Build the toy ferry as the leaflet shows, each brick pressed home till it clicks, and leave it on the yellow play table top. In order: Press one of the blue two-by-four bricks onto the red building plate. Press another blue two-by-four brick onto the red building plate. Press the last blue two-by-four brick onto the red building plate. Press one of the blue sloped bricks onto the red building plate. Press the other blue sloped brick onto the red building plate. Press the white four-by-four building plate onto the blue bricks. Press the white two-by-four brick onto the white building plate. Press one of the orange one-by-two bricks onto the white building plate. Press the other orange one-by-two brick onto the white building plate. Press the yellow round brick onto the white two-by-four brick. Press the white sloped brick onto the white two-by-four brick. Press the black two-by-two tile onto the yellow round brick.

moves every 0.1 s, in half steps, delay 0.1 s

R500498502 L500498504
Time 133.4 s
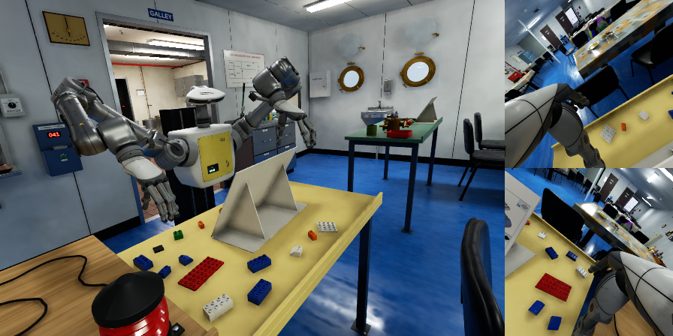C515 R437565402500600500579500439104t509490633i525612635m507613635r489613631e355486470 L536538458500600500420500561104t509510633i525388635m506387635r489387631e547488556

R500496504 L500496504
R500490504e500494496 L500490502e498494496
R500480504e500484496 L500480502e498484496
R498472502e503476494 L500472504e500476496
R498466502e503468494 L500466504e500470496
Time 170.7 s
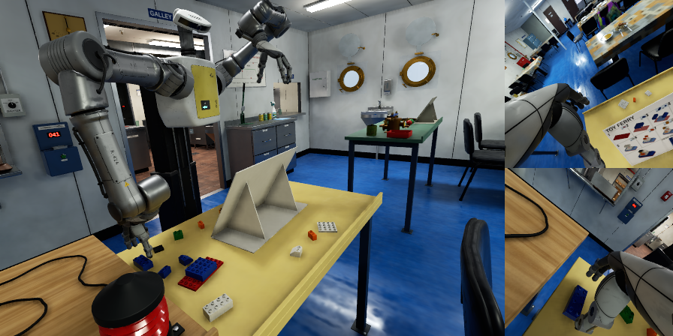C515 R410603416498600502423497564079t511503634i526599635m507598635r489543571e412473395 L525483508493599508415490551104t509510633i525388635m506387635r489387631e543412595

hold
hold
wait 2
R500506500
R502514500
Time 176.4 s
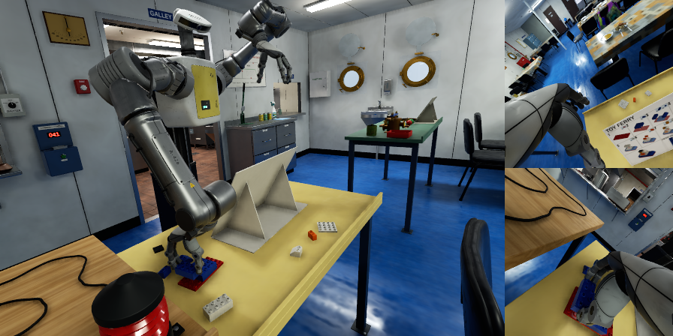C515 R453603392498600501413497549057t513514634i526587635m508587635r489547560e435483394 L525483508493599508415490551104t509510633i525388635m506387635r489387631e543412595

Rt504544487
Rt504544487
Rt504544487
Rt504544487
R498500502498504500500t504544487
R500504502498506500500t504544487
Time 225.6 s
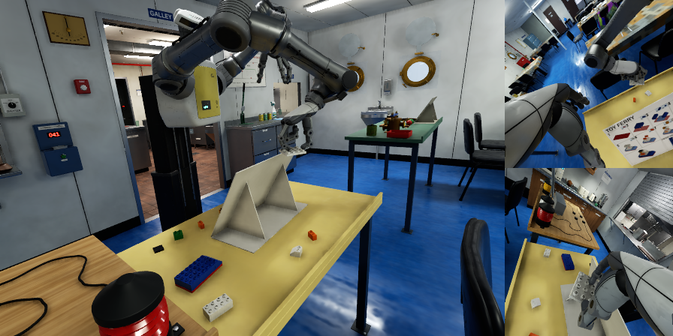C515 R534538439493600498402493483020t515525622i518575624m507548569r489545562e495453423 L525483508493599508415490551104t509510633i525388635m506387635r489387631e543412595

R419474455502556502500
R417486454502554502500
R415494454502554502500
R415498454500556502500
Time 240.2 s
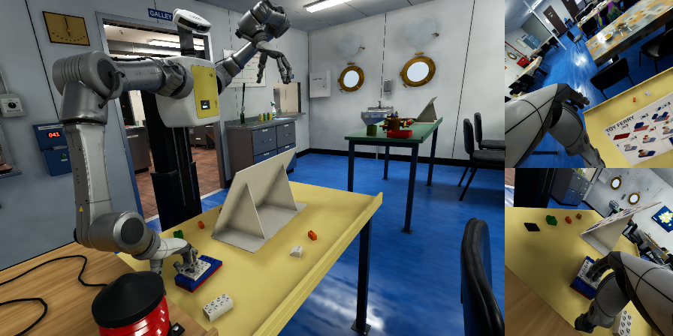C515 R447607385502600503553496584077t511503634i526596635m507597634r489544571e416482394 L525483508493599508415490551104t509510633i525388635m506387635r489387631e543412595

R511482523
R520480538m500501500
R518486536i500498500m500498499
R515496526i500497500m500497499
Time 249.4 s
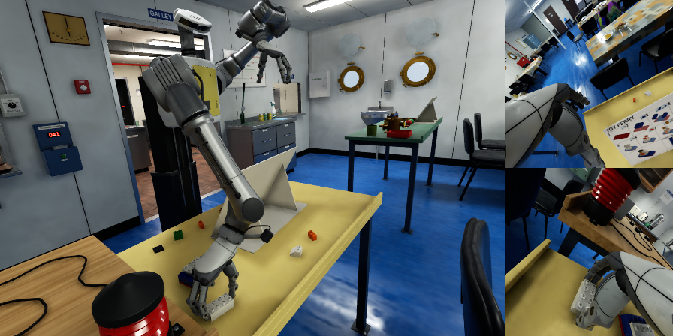C515 R476613368499600498423498436062t512509634i526587635m507587636r489544571e459487400 L525483508493599508415490551104t509510633i525388635m506387635r489387631e543412595

Rt504545489i498479497m499478494
Rt504543489r500500497
Rt504544489i498476496m499476493r500500497
Rt504544488r500500497
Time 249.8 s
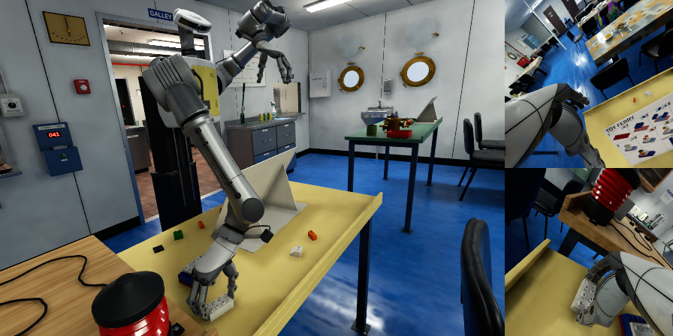C515 R476613368499600498423498436057t512513634i525586635m507586635r489544568e459487400 L525483508493599508415490551104t509510633i525388635m506387635r489387631e543412595

Rt504544488r500500497
Rt504545488r500501497
R500494502t504544488r500501497
R500484502t504544488r500501497
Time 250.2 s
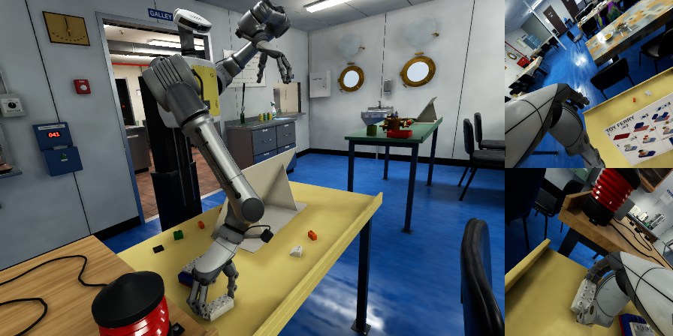C515 R476613368499600498423498436057t512512634i526585636m507585635r489544564e459487400 L525483508493599508415490551104t509510633i525388635m506387635r489387631e543412595

R498470504t504545488
R493456507500508500500t504544488r500501498
R489448511500518500500t504544488
R479450522500530500500t504544488r500502499
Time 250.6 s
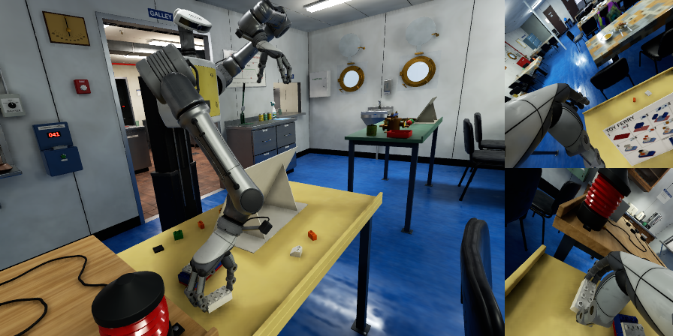C515 R475606369499600498420498439057t512512634i526585636m507585635r489545561e457482398 L525483508493599508415490551104t509510633i525388635m506387635r489387631e543412595

R468460535500542502500t503544488
R463474540502550502500t503544488
R461484542502554500500t503544488
R459490544500554500500t503544488
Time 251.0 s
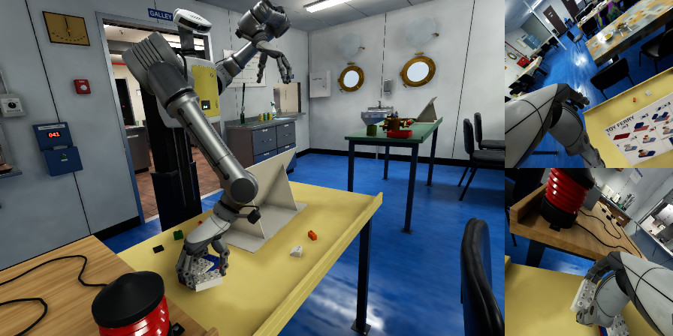C515 R469599376498600498405497467057t512512634i526585636m507585635r489547560e452477396 L525483508493599508415490551104t509510633i525388635m506387635r489387631e543412595

R459494542500554500500t503544488
R459496540502556500500t503544488
R461496540502556500500t503544488
R463496538502556500500t503544488
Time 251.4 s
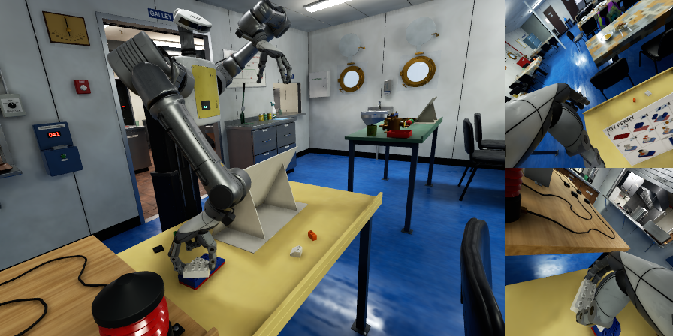C515 R461598384498600499400498508057t512512634i526585636m507585635r489547560e445477395 L525483508493599508415490551104t509510633i525388635m506387635r489387631e543412595

R466496536502556500500t503544488
R466496536502556500500t503544488
R464496536500556500500t503544488
R464496536500554498500t503544488e464494496
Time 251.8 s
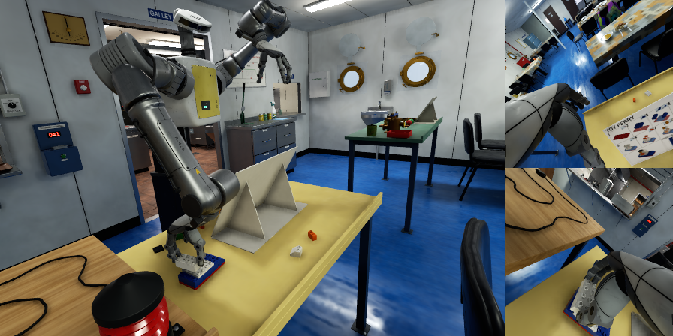C515 R454597392497600500412497547057t512512634i526585636m507585635r489547560e437477394 L525483508493599508415490551104t509510633i525388635m506387635r489387631e543412595

R464496536500554498500t503544488m500477493
R464496536502556500500t503544488
R466496536502556500500t503544488
R464496536500556498500t503544488i498478495
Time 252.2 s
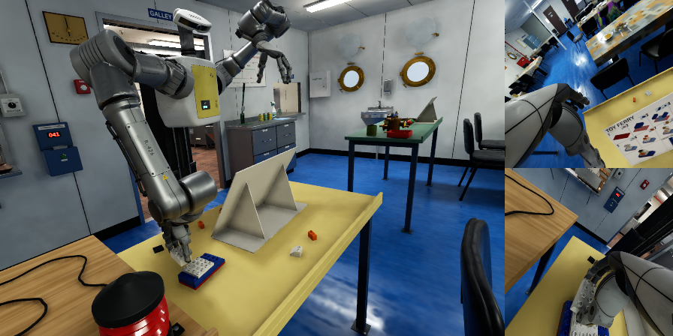C515 R446597399497600501438497579057t512512634i526585636m508585635r489547560e428474393 L525483508493599508415490551104t509510633i525388635m506387635r489387631e543412595

R464496536500556498500t503544488
R465494538500556498500t503544488
R473494539500556498500t503545488
R499496524500556498500t503545488
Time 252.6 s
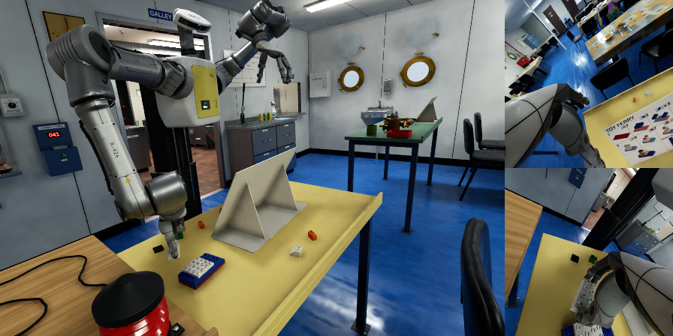C515 R440596407498600502475498597057t512512634i526585635m508585635r489547560e417471394 L525483508493599508415490551104t509510633i525388635m506387635r489387631e543412595

R526496503500556498500t503545488
R542498487500554500500t503545488
R549500477500554500500t503545488
R549504475500552498500t503545488
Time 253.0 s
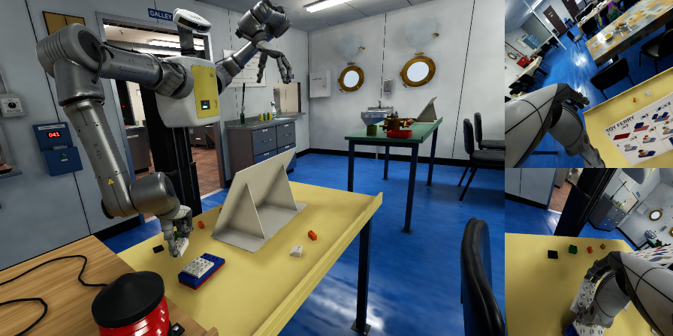C515 R446595407499600503515497599057t512512634i526585635m508585635r489547560e411470395 L525483508493599508415490551104t509510633i525388635m506387635r489387631e543412595

R545506475498546498500t503545488
R536510480498538498500t503545488
R530514485498528498500t503545488
R517516490498520500500t503545488
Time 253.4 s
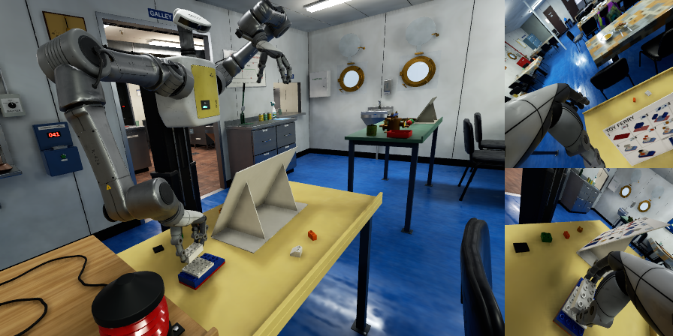C515 R455597402500600503546497589057t512512634i526585635m508585635r489547560e411472395 L525483508493599508415490551104t509510633i525388635m506387635r489387631e543412595

R509514495498512500500t503545488
R502508500t503545488
R500504502498502498500t503545488
Rt503545488
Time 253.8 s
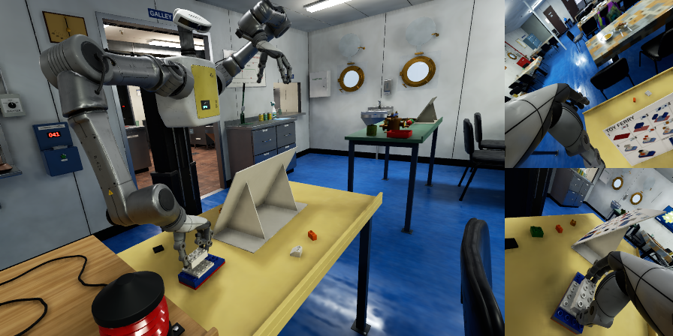C515 R457600401500600503552498585057t512512634i526585635m508585635r489547560e412475395 L525483508493599508415490551104t509510633i525388635m506387635r489387631e543412595

Rt503545488
Rt503545488
Rt504545488
R498498502t504545488
Rt504545488
Rt504545488
Rt504545488
Rt504545488
Rt504545488
R500498504t504545488
R500502504498502502500t504545488i497478496
R502504504496504504500t504545488
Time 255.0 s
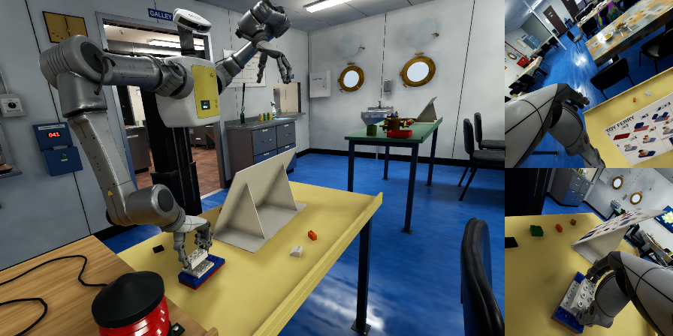C515 R457601401501600503552497585057t512512634i526585635m508585635r489547560e411475395 L525483508493599508415490551104t509510633i525388635m506387635r489387631e543412595

R502506504t504545488e512502497
R500506504t504545488
R500506502t504545488
R500506502t504545488
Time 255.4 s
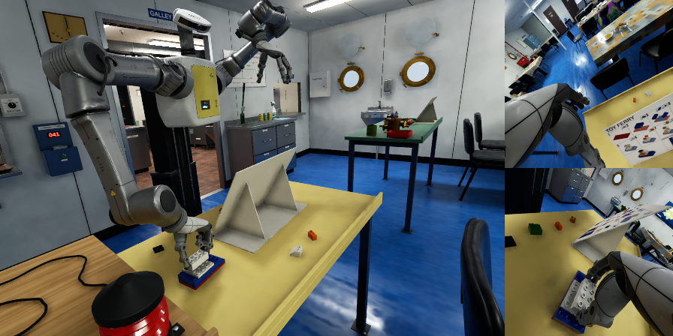C515 R458602401499600501554500584057t512512634i526585635m508585635r489547560e413475395 L525483508493599508415490551104t509510633i525388635m506387635r489387631e543412595

R500506502t504545488
R500506504t504545488
R500506504t504545488
R500510504t504545488
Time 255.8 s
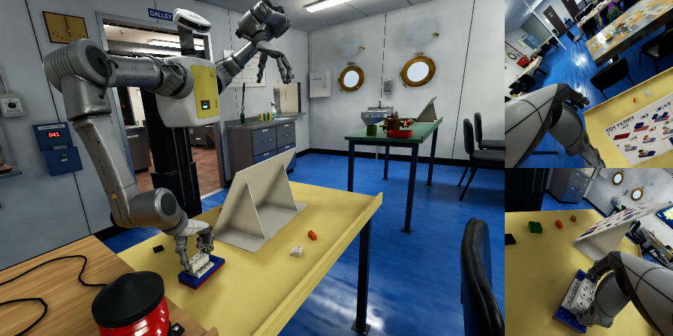C515 R458604401499600501554500584057t512512634i526585635m508585635r489547560e413477394 L525483508493599508415490551104t509510633i525388635m506387635r489387631e543412595

R500516502t504545488
R500522502t504545488m498478494
R500524502t504545488
R498526502t504546488
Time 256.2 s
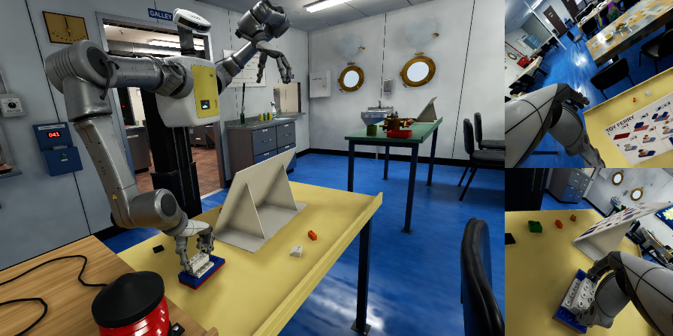C515 R458604401499600501554500584057t512511634i526584635m508584635r489547560e414478394 L525483509493599507415490551104t509510633i525388635m506387635r489387631e543412595

R498524502t504546488
R498518502t504546488
R498506502t504546488
R498496502t504546488
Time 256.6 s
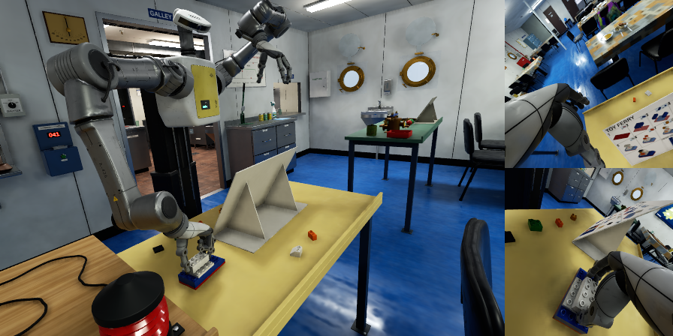C515 R458606401499600501554500584057t512511634i525584635m507584634r489547560e414479394 L525483508493599508415490551104t509510633i525388635m506387635r489387631e543412595

R498496502t504546488
Rt504545488
Rt504545488m500478493
Rt504545488
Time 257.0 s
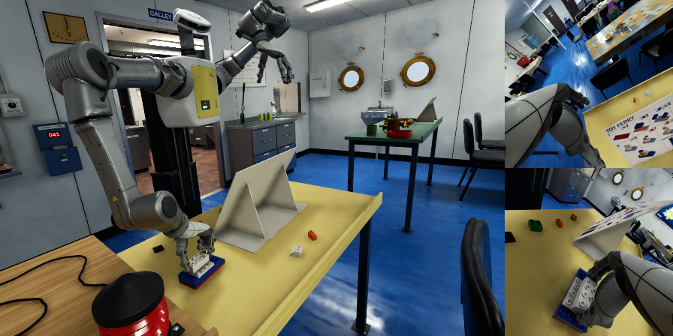C515 R458605401499600501554500584057t512511634i525585635m506585635r489547560e413478394 L525483508493599508415490551104t509510633i525388635m506387635r489387631e543412595

Rt504545488
R500498504t504545488
Rt504545488
R500496502t504545488
R498494502t505545488
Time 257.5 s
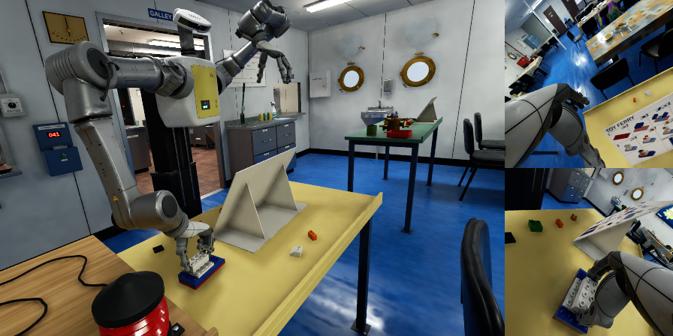C515 R458605401499600501554500584057t512511634i526585635m507585635r489547560e413478394 L525483508493599508415490551104t509510633i525388635m506387635r489387631e543412595

R498492502t505545488
R500492502t505545488
R500492502t505545488
Rt505545488
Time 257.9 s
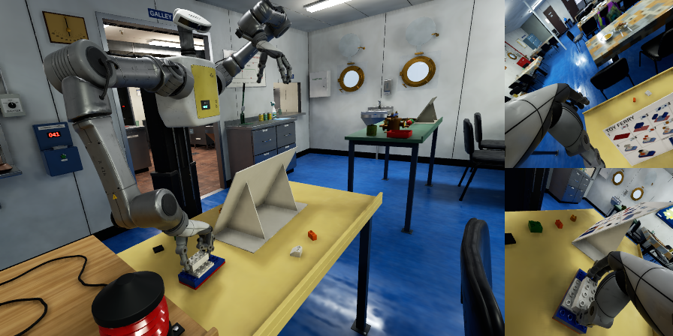C515 R458604401499600501554500584057t512512634i526585635m507585635r489547560e413477394 L525483508493599508415490551104t509510633i525388635m506387635r489387631e543412595

R498496502t505545488
Rt505545488
Rt505545488
Rt505545488
Rt505545488
Rt505545488m498477493
Rt505545488
Rt505545488
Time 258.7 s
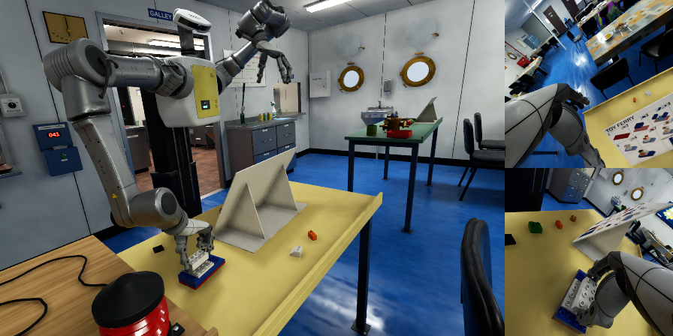C515 R458604401499600501554500584057t512512634i526585635m507585635r489547560e413477394 L525483508493599508415490551104t509510633i525388635m506387635r489387631e543412595

Rt505545488
Rt505545488
R500500502498500498500t505545488
R498502502498500496500t505545488
R498504504498500496500t505545488
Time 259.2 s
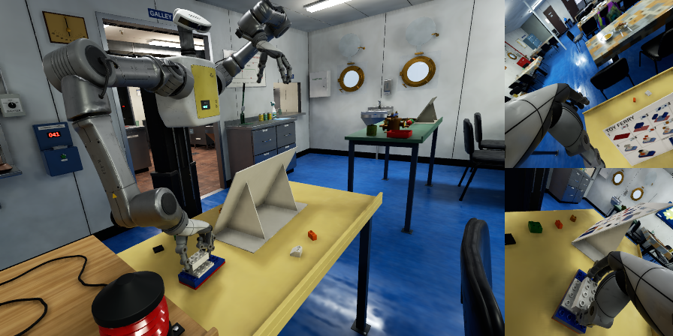C515 R458604401500600500554500584057t512511634i525585635m506585635r489547560e413477395 L525483508493599508415490551104t509510633i525388635m506387635r489387631e543412595

Rt505545488
R500502504t505545488
R502504502t505545488
R502506502t505545488
